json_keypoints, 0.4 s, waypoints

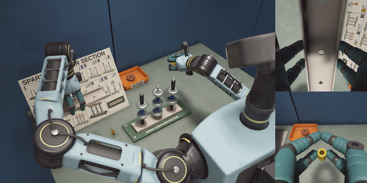R 598 -120 227, 90 7 -44, 7 -100 -1, 0, tips 19 -7 130, 19 7 130, -19 16 131, -19 -13 131. L 495 364 276, 0 0 -100, 100 9 0, 50, tips 18 33 131, 19 -33 131, -19 -33 131, -19 33 131. Base. Camera -211 439 941, 67 -31 -68, -45 -89 -4
{"right": {"points": [490.0, -128.3, 279.2, 596.8, -110.0, 226.7, 598.3, -130.0, 226.6], "thumb": [18.6, -6.8, 130.4], "index": [18.6, 6.7, 129.9], "middle": [-18.6, 15.7, 131.2], "ring": [-18.6, -12.9, 130.9]}, "left": {"points": [495.1, 364.1, 395.9, 529.5, 367.2, 275.8, 460.2, 360.8, 276.0], "thumb": [18.0, 33.1, 130.8], "index": [18.6, -32.7, 130.7], "middle": [-18.6, -32.9, 130.6], "ring": [-18.6, 33.0, 130.9]}, "base": [0.0, 0.0, 0.000]}

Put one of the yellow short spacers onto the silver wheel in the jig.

{"right": {"points": [444.6, -63.6, 318.7, 551.5, -45.3, 266.4, 553.0, -65.3, 266.3], "thumb": [18.6, -5.2, 129.0], "index": [18.6, 3.6, 128.8], "middle": [-18.6, 10.0, 129.1], "ring": [-18.6, -8.1, 129.6]}, "left": {"points": [494.8, 363.9, 397.5, 521.9, 366.5, 277.4, 467.1, 361.4, 277.5], "thumb": [17.9, 14.0, 126.8], "index": [19.6, -1.8, 120.7], "middle": [-17.6, -1.9, 120.6], "ring": [-17.6, 3.1, 121.9]}, "base": [0.0, 0.1, 0.000]}
